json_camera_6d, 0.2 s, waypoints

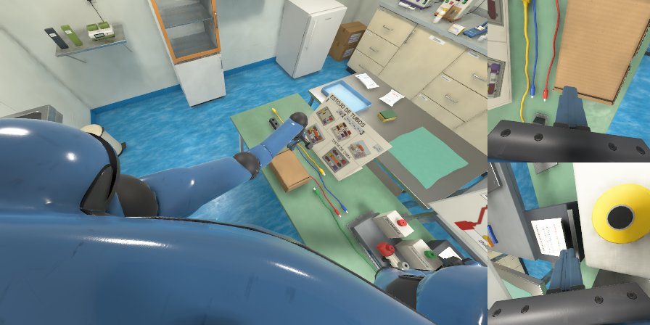R 838 413 667, 46 21 86, -77 58 27, 0. L 258 -79 877, 14 41 90, -89 46 -7, 0. Base. Camera 1714, 0 -48 -88
{"right": {"position": [0.838, 0.413, 0.667], "rotation": [0.444, 0.788, -0.427, -0.767, 0.581, 0.273], "gripper": 0.000}, "left": {"position": [0.258, -0.079, 0.877], "rotation": [0.440, 0.788, -0.430, -0.887, 0.457, -0.071], "gripper": 0.000}, "base": [0.000, 0.000, 0.000]}

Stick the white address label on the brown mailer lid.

{"right": {"position": [0.826, 0.408, 0.649], "rotation": [0.444, 0.788, -0.427, -0.758, 0.585, 0.290], "gripper": 0.000}, "left": {"position": [0.257, -0.079, 0.876], "rotation": [0.440, 0.788, -0.430, -0.887, 0.457, -0.070], "gripper": 0.000}, "base": [0.000, 0.000, 0.000]}
